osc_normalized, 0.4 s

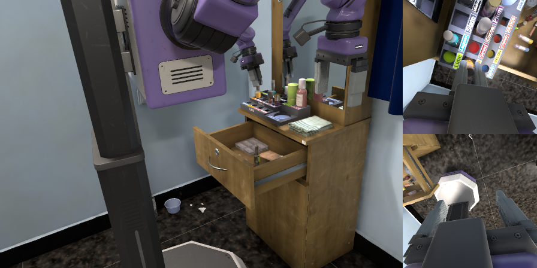R 366 -214 919, 0 0 -100, 0 -100 0, 94. L 520 447 760, 11 -32 -94, -95 -32 0, 14. Base. Camera -116 -764 1159, 26 87 -41, 94 -33 -9

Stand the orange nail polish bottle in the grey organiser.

[0.000, 0.000, 0.000, 0.000, 0.000, 0.000, -1.00, 0.003, -0.001, -0.061, 0.000, 0.000, 0.000, 0.38, 0.000, 0.000, 0.000]
